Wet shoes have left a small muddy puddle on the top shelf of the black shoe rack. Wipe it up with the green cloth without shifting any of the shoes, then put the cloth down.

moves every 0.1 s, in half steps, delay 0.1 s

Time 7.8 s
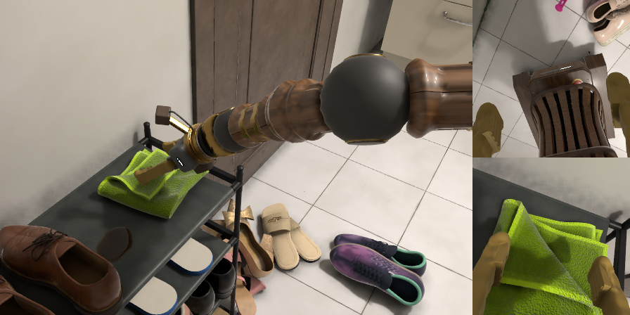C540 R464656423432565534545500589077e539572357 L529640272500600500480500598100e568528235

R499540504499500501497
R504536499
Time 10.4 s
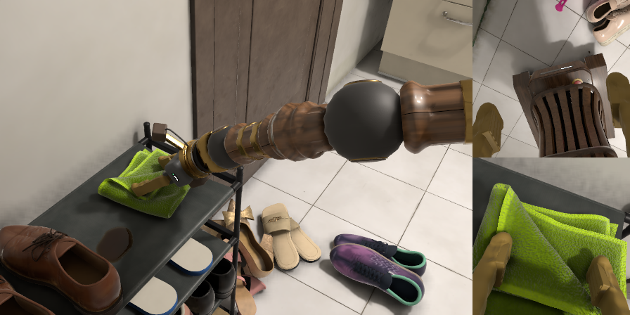C540 R463665424431564534545501589074e542582361 L529640272501600500480500598100e568528235

hold
hold
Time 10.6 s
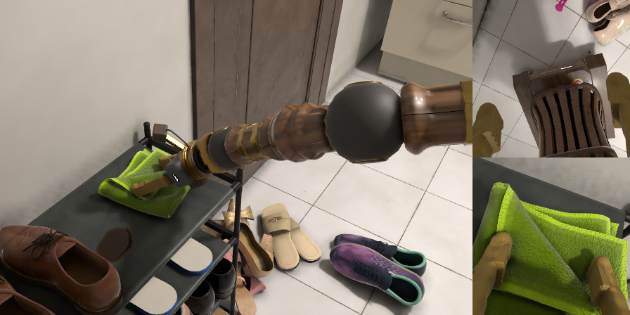C540 R463666424431564534545501589074e542582362 L529640272500600500480500598100e568528235

R508514494500498497495
R508518494501498496490
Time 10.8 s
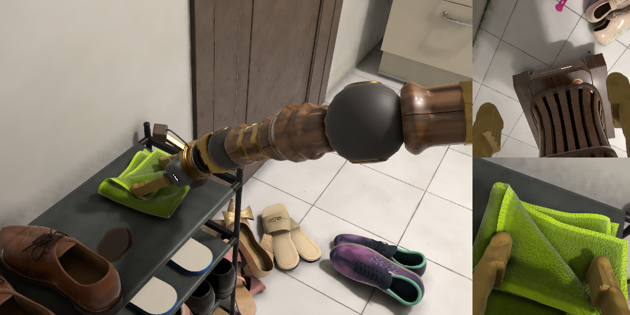C540 R463666424431564534545501589074e542582362 L529640272500600500480500598100e568528235

R508518494501496496490
R511516500503498497490
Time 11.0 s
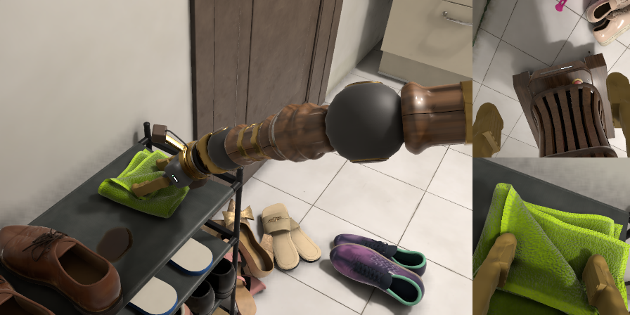C540 R462666423431564532544502590066e542582362 L529640271500600500480500598100e568528235

R513516501503498497490 L501500504
R516516504504498496490
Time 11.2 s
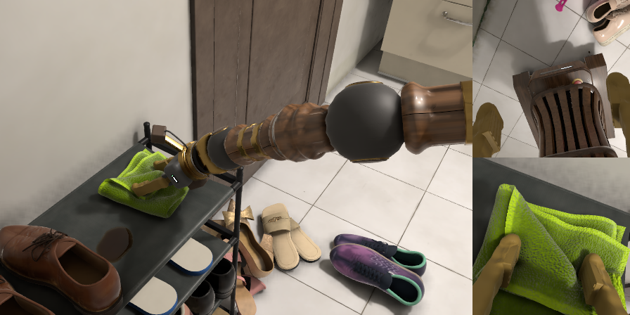C540 R462666422430564531543502590058e543582362 L529640272500600500480500598100e568529235

R516516504503498494490
R516516504503498494490
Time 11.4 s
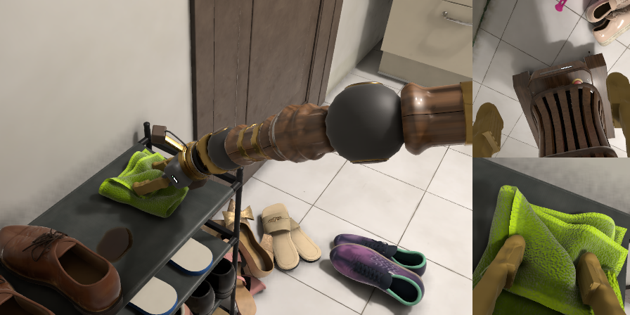C540 R462666422429564531542502591050e543583362 L529640272500600500480500598100e568529235

R517514505503498494490
R518514504503498494490
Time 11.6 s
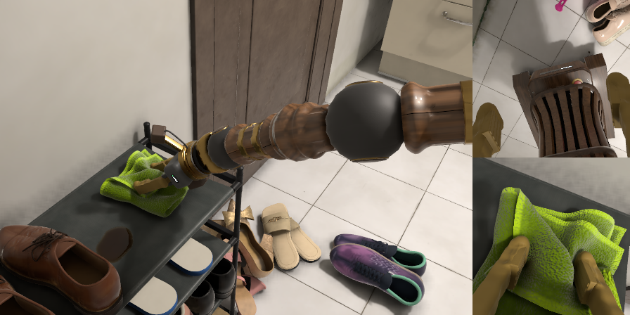C540 R461666422429564530541502591042e543582363 L529640272500600500480500598100e568529235

R518514504503498494490
R517514503503498497490 L501498501
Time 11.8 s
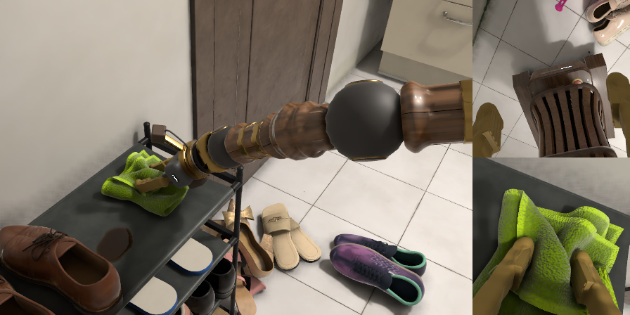C540 R461666422429564530540502592034e543582363 L529640272500600500480500598100e568529235

R517514503503498497490
R517512503501498496490
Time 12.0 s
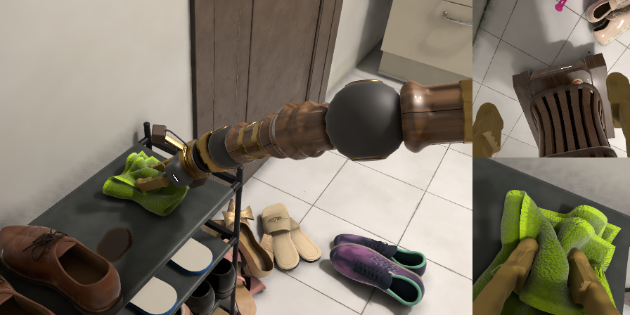C540 R461666422428564529539502592027e543583363 L529640272500600500480500598100e568529235

R517498503503500494490
R517480503503500494490
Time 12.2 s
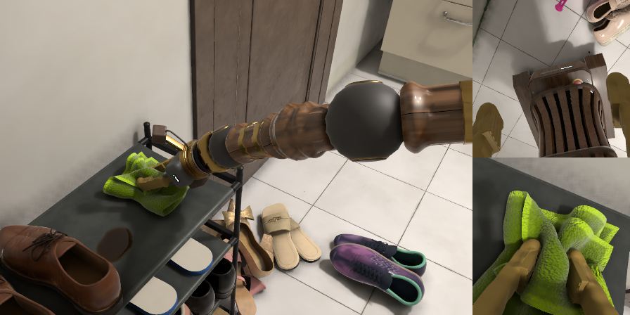C540 R462666423429564529539502592021e543582363 L529640272501600500480500598100e568529235

R513460498503500497490
R507444487501498499491e487454490
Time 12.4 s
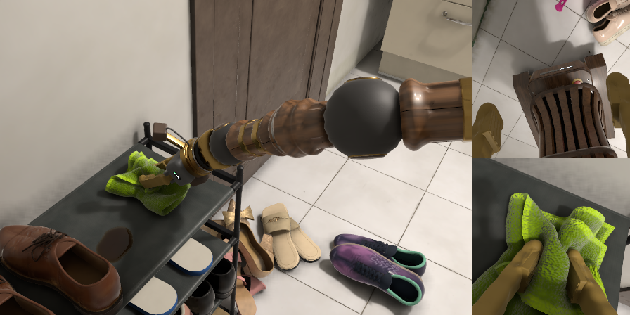C540 R462663423430564530539500592018e542580362 L529640272501600500480500598100e568529235

R498442465500496500491e484454482
R489454442499492499491e488464469
